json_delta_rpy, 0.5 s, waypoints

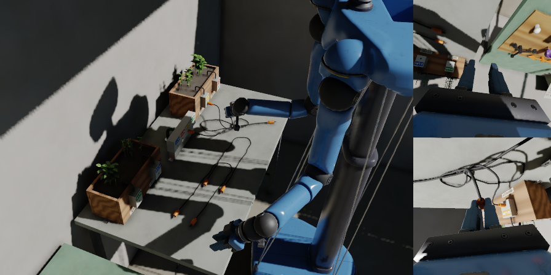R 418 -356 120, 23 -64 -73, 94 35 -1, 14. L 412 437 168, 70 -10 -71, 14 99 0, 30. Base. Camera 357 1228 1350, 9 -75 -66, -99 -12 1

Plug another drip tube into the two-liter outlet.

{"right": {"position": {"x": 85.0, "y": 99.5, "z": 8.0}, "rotation": {"roll": 2.2, "pitch": 0.5, "yaw": 34.4}, "grip": 0.00}, "left": {"position": {"x": 0.0, "y": 0.0, "z": 0.2}}, "base": {"forward": 0.0, "left": 0.1, "turn_left": 0.0}}
